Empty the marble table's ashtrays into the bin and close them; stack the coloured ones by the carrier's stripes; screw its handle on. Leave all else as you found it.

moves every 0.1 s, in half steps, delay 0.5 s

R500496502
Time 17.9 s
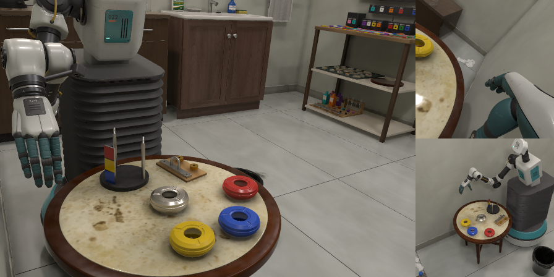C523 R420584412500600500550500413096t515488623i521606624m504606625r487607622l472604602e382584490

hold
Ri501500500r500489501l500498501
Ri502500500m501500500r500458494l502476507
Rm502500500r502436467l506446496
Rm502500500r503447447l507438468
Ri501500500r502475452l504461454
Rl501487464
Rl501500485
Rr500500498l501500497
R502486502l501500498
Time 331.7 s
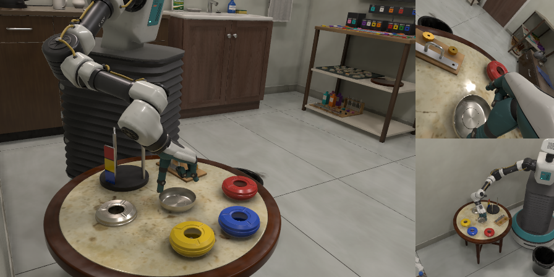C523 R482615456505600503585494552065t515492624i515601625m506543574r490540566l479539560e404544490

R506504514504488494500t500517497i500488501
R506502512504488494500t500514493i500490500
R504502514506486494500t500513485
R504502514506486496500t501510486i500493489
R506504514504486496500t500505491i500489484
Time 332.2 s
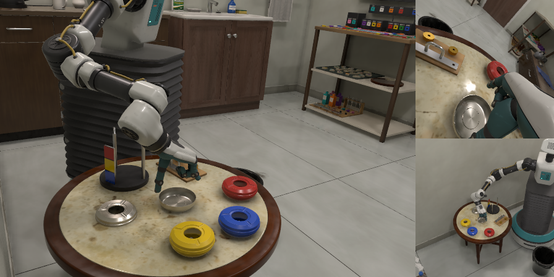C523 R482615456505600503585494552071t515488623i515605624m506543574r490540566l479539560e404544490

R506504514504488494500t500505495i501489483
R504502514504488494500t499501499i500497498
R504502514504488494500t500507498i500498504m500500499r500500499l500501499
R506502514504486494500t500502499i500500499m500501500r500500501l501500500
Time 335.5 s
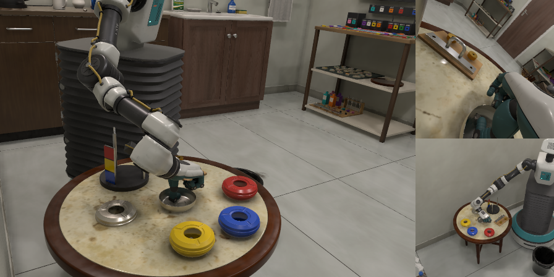C523 R487629466515597517564478574027t516518606i516576607m506544574r490540566l478539559e424558497

R498496506
hold
R498496506
R498496508t501500500
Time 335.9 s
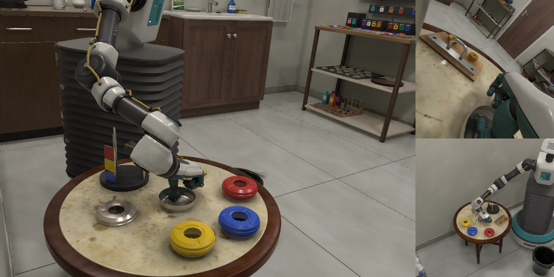C523 R487629467515598517564478574027t516518606i516576607m506544574r490540566l478539559e422558497

hold
R498496506
hold
Rt500500499
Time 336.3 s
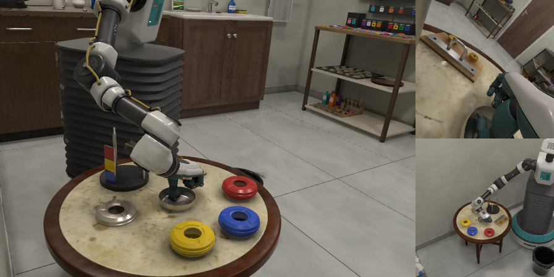C523 R487629467515598517564478574027t516518607i516576607m506544574r490540566l478539559e422558497

hold
hold
R500494504
hold
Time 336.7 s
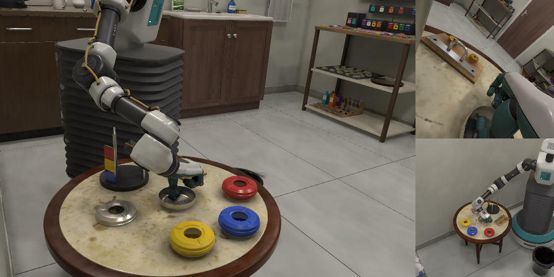C523 R487629468515597517564478574027t517518607i516576607m506544574r490540566l478539559e421558497

R498492504
hold
R498492502
R500492502
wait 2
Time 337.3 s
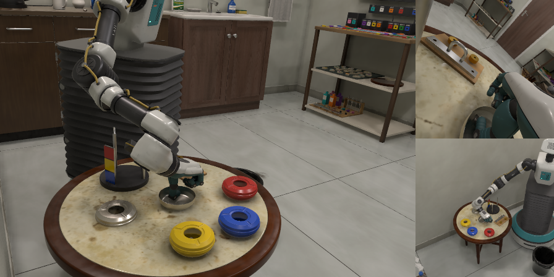C523 R487629468515597517564477574027t517518606i516576607m506544574r490540566l478539559e420558497

hold
R498484498
R498470494
R498458488500502502500
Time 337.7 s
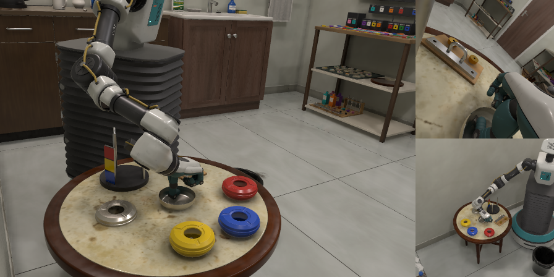C523 R487628468515597517564477574027t517518606i516576607m506544574r490540566l478539559e420558497

R498454486500506504500
R496462484500518508500
R492474486502528512500
R490484486502534514500
R490486486502536516500
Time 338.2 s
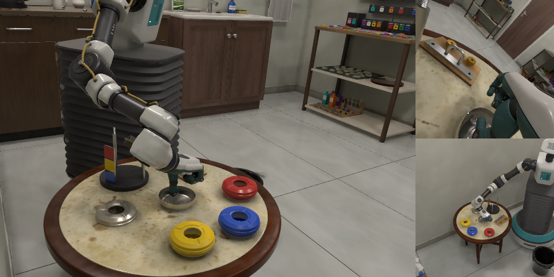C523 R487625467515597517564477574027t517518606i516576607m506544574r490540566l478539559e419556496

R490488486502536516500
R492488486502536516500
R490490486502536516500
R490488486500536514500
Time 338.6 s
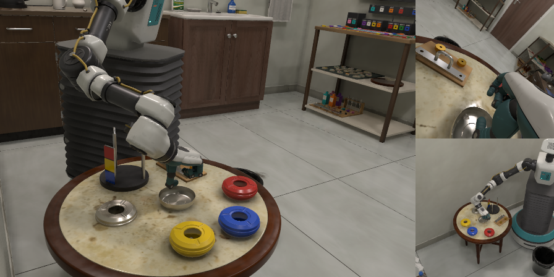C523 R486618463510598516575482564027t517518606i516576607m506544574r490540566l478539559e413552493

R492488486500534514500
R494490490500528512500
R496494496502516506500
R496494500500506502500
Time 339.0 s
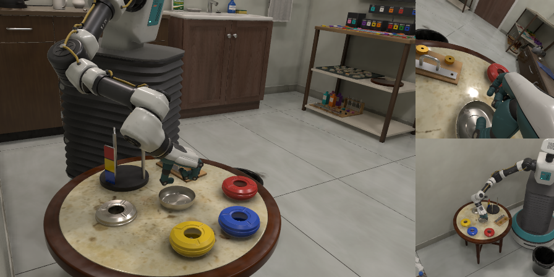C523 R484617460504599516589490545027t517518606i516576607m506544574r490540566l478539559e407548491

hold
hold
R500496502
hold
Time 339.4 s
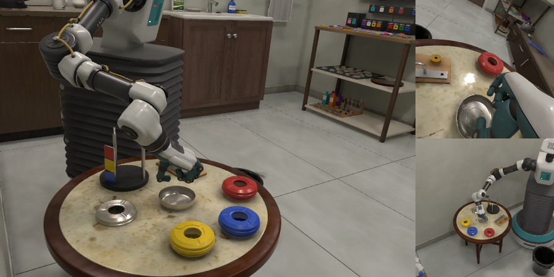C523 R482616457497599517598499521027t516518606i516576607m506544574r490540566l478539559e402543490

hold
Rt500499502i500501503
Rt501495508i500507510m499501511
Rt501487516i501518517m499514535
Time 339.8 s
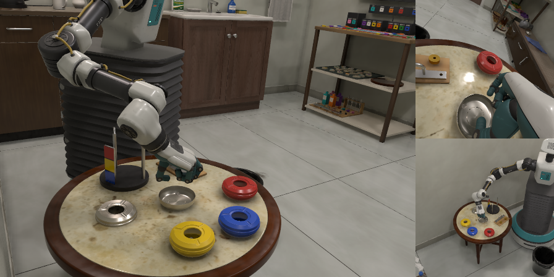C523 R482615457497599517598500520027t517518606i516576607m506544574r490540566l478539559e401543490

Rt498477515i505528513m499537547
Rt499475509i507520507m501557539
Rt499484502i505510500m501551517
Rt500493500i503502500m501527504
Rt499497499m501511499
hold
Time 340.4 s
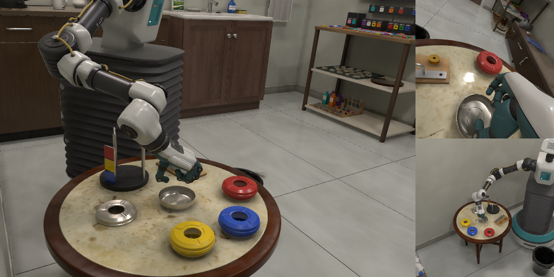C523 R482615457497599517598500520036t517513614i516584618m505544587r490540566l478539559e401543490

hold
R498498500498518502500t500513502i501488501m500489500
R496500498496538504500t500514502
R496500498494552504500i500490500m500489500
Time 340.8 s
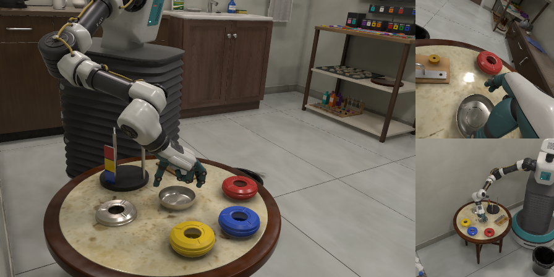C523 R482615457497599517598500520096t516490623i523605624m506602626r490540566l478539559e401543490

R496498498494556502500t500502501i500503500m500502500
R498498498494554502500t500507502i500500501m500499500r500501498l501500498
R498500500496554502500t500501499i500498500m500498500r500500501l501500500
R500500500496554502500t500497500i500496500m500495500r500501500
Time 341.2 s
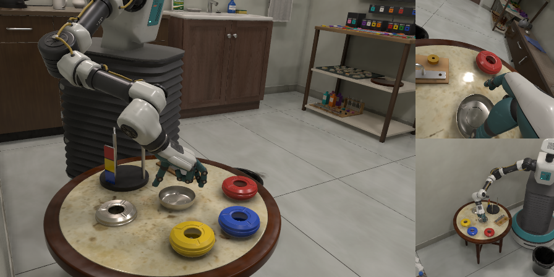C523 R482615457497599517598500519096t515488623i523604625m507605625r490540566l478539559e400542490

R500500498494556502500t500505501i499493500m500492500r500500498l500501498
R498498496494556502500t500499499i500500499m500499500r500500501l500500501
R498498496494558502500t500504500i500500499m500498500r500499500l500500499
R498498496494558504500t500490498i500503499m500503500r500500501l500500501
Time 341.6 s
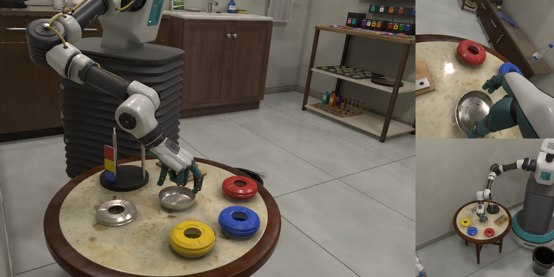C523 R481616456500599514598503482080t515501626i524595626m507596626r490540566l478539559e393536490

R498500498494560504500t500496499r500500501l500500501
R500500496494558504500t500503500i500497501m500498500r500500499l501500500
R500502496494558504500t500501499i500501500m500501499r500500501l500500501
R498502496494558504500t500499500i500499500m500500499
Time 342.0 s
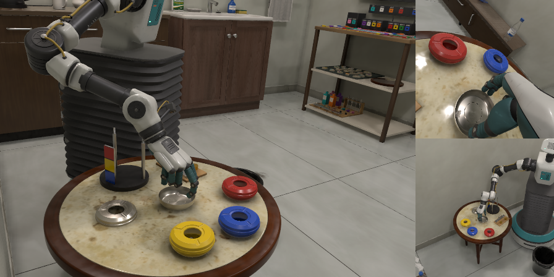C523 R481617455503599510581503442069t515505627i523589626m506589626r490540564l479540558e389543495

R498502498494558504500t500497499i500502500m500502500
R500500498494552504500t500500499
R500500498494546504500
R500498500496530504500t500501500
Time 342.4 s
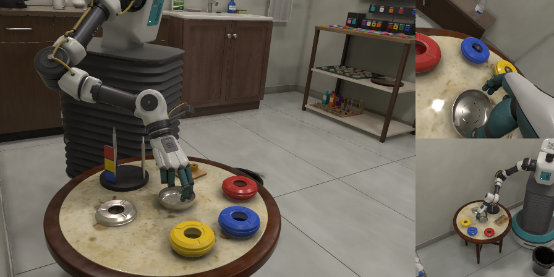C523 R481618454503600505550502414076t515501625i523591625m507591626r490540566l479539559e393557505

hold
hold
R498496500500500500500
hold
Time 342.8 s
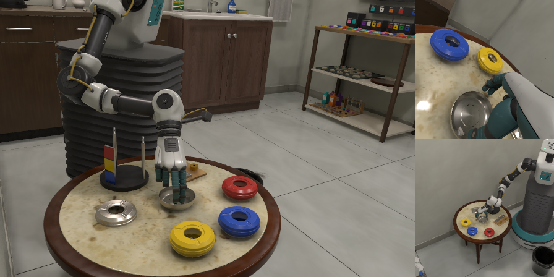C523 R481619453502600500512500401076t515501624i523592626m507592625r490540566l478539560e404570514

R500500502
R500512502
R498524502
R498524502
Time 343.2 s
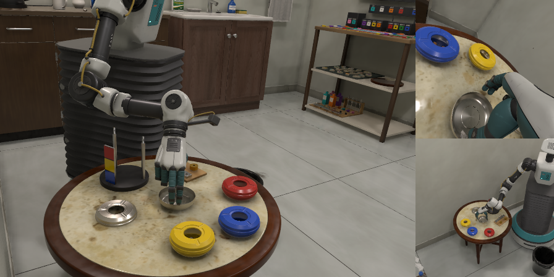C523 R481619452500600498499498400075t515501624i523592626m507592625r490540566l478539560e410573517

R500516502
R500510502
R500506502
R498506504
R498504504
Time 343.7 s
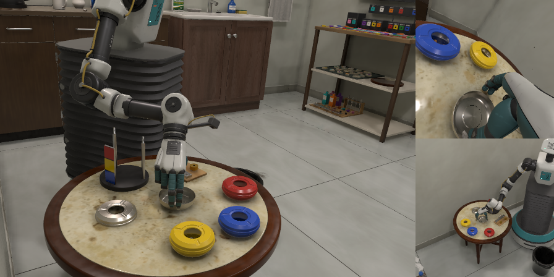C523 R481622452500600498499498400075t515501624i523592626m507592625r490540566l478539560e410574518

R498502502
hold
hold
hold
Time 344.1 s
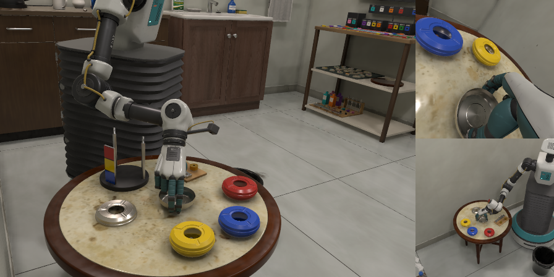C523 R481625452500600498499498400075t515502624i523592626m507592625r490540566l478539560e411575520

hold
Rt500505500i500497500m500495500
R498500500
R498500498t500505500i500497500m500495500
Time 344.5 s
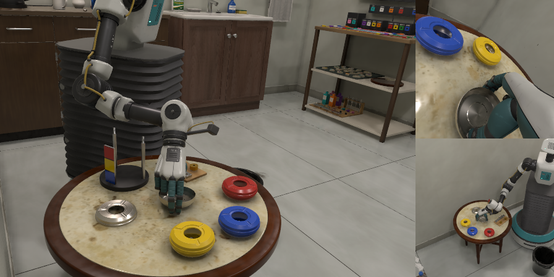C523 R481626452500600499499499400075t515502624i523592626m507592625r490540566l478539560e411575520

Rt500504500i500497500
R500498498i500497500
R500498498t500506501i500499500m500498500r500500499
R498498498t501514500i500496500m500493499r500500497l501500498
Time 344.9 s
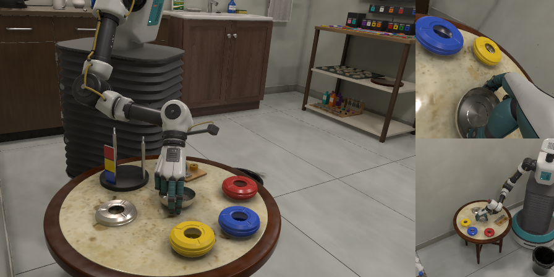C523 R481626452500600499499499400075t515502624i523592626m507591626r490540566l478539560e411575520

Rt501523499i500492500m500489498l501500497
Rt501524498i500491500m500489498r500500497
Rt501517498i500492500m500490499r500500497l501500497
Rt501511498i500494499r500500497
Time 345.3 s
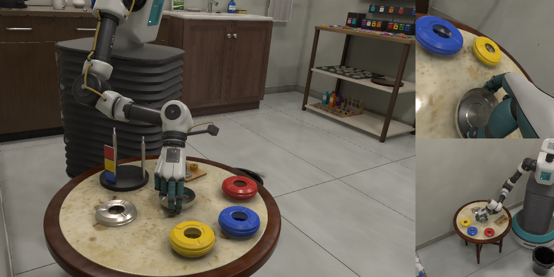C523 R481626452500600499499499400067t515504624i523587626m506587626r490540566l478539560e412575520

Rt500506499r500500497l501500498
Ri500496499m500493499r500500497l500500498
Rt500499501i500498500m500495500l500500498
Rt500498501r500501499l500501499
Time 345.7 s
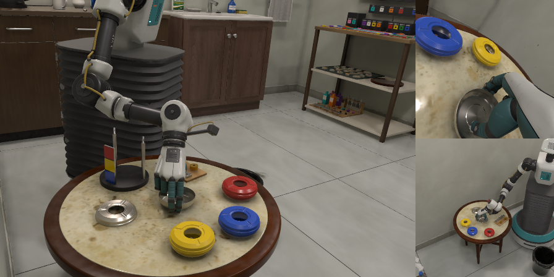C523 R481626451500600499499499400054t515513625i523583626m506582625r490540564l479539558e412575519

Rr499502500l500501500
Rt499500500i500499500m500496499r499501501l500501501
R500500502t499502500i500498500m500496499r500501502l500500502
R500500500t500508499i500495499m500492498
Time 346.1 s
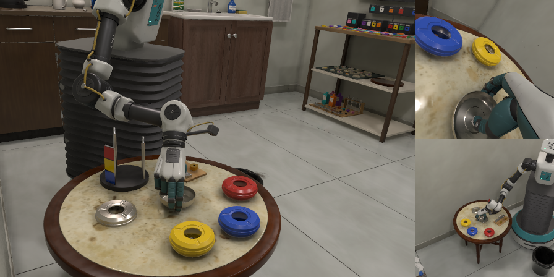C523 R481626451500600499499499400040t516523623i524578625m506577625r490540561l479539555e412575519

R498498498t501516497i499491499m500489497r500501500l501500500
R498498496t501520495i499490498m499487496r500501498l500501498
R498498496t501517496i499491499m499488497
R500496496t501511497i499493499m500491498r500501497l500500498
R500494496t500505499l500501498
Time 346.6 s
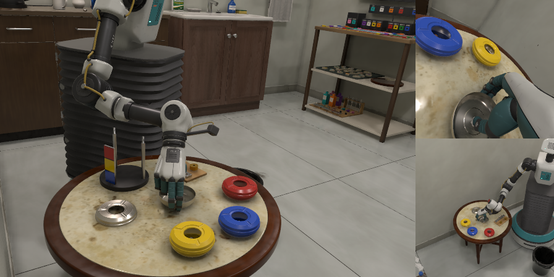C523 R481626451500600499499499400039t516521624i524576625m506575626r490541560l478541555e412575519

R500494494t500503500i500496500m500496500r500501497
R498496494t498484505i501504502m500508503r500498505l500498504
R498496496l501498505
hold
